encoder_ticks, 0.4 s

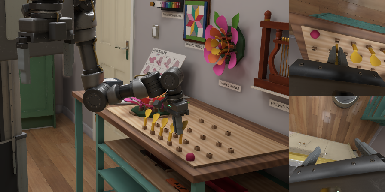R joints 124 36 -118 108 -75 24 159, 505 -278 1260, 0 0 -100, 0 100 0, 110. L joints 3 6 20 110 -5 -107 46, 419 433 936, 9 15 -98, -88 48 0, 9. Torso joints 927. Base. Camera 1203 -893 1432, -57 79 -23, 81 59 2
3459,2453,709,3279,1193,2318,3858,110,2086,2120,2280,3295,1986,827,2569,9,927,0,0,2048

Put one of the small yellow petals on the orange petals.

3459,2453,708,3277,1193,2318,3856,110,2038,2115,2354,3386,1950,913,2392,9,927,0,0,2048
